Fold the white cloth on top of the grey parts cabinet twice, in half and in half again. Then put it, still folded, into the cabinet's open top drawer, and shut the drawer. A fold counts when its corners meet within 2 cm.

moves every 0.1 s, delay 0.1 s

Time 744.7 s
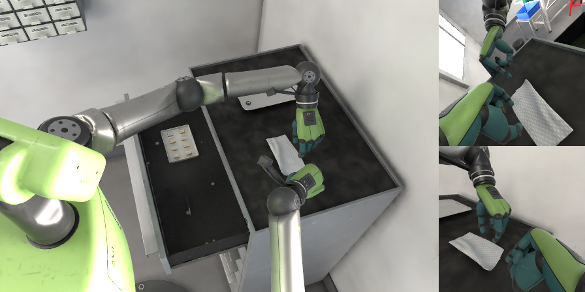C554 R560712373498586551586475545000t522544580i518548625m506544575r490540566l478538560e534692252 L563714397500600503484497599023t515480624i515427625m506456574r490460566l479460559e481674414

R500509510 L505502501
hold
hold
hold
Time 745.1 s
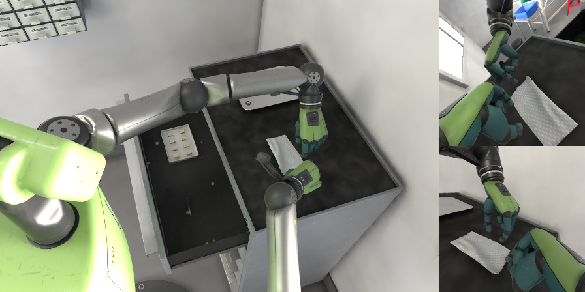C554 R560716377499586551586474545000t522544580i518548625m506544575r490540566l478538560e532694257 L565715397500600503486497599023t515480624i515427625m506456574r490460566l479460559e484672411

hold
hold
R503503501503500495500 L500505500
R505506502505500491500 L500510500
R504508502504500493500 L500510500
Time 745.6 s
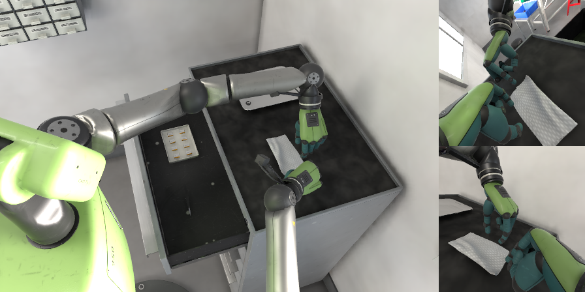C554 R561716377503584553584469544000t522544580i518548625m506544575r490540566l478538560e532695257 L565716397500600503486497599023t515480624i515427625m506456574r490460566l479460559e484673411

R502507501 L500507500
R500506500 L500504500
R500504500 L500503500
R501502501 L500502500
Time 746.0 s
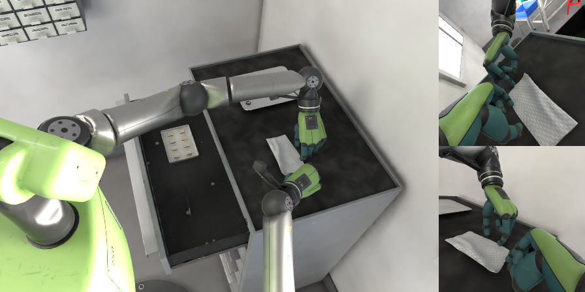C554 R562719377507583556583464543000t522544580i518548625m506544575r490540566l478538560e530699256 L565719397500600503486497599023t515480624i515427625m506456574r490460566l479460559e484674410

hold
R503500501 Li500500501
R505500502
R505500502
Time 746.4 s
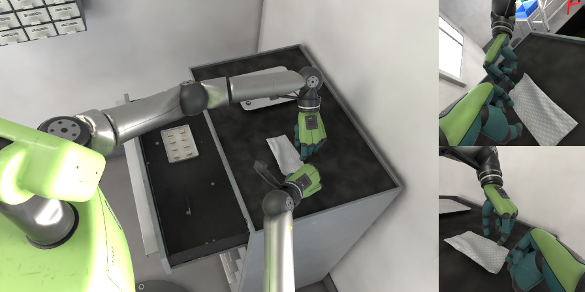C554 R563719378507583556583464543000t522544580i518548625m506544575r490540566l478538560e529699256 L565719397501600503486497599023t515480624i515427625m506456574r490460566l479460559e484674410

R505500502
hold
hold
hold
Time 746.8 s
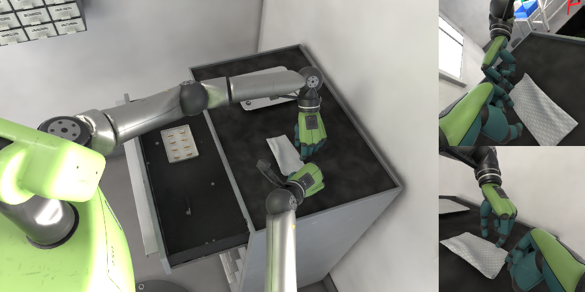C554 R565719379507583556583464543000t522544580i518548625m506544575r490540566l478538560e530698257 L565719397501600503486497599023t515480624i515427626m506456574r490460566l479460559e484674410

R499496499
R497493499
R495494499
R493499500 Li499499499
